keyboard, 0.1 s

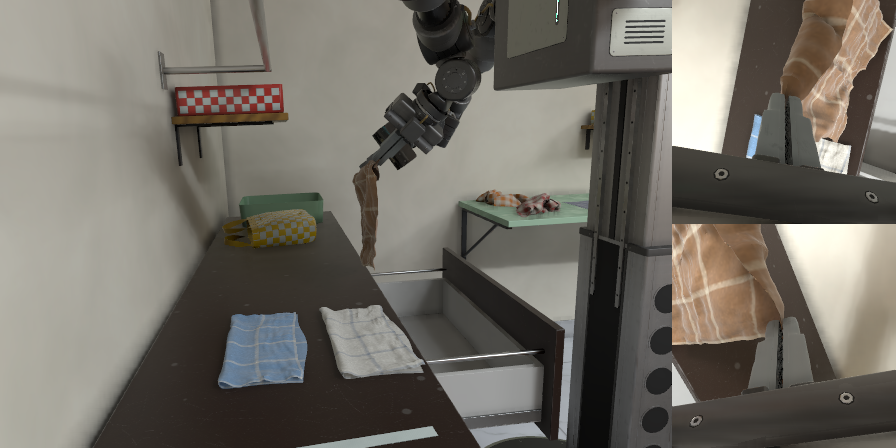R 71 101 1165, -78 49 -39, -57 -81 12, 2. L 87 64 954, -65 66 38, 73 67 9, 2. Base. Camera 1162, -1 20 98, 100 4 0

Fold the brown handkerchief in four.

R> d3 r6 w4 i3 q2 L> d5 f4 s1
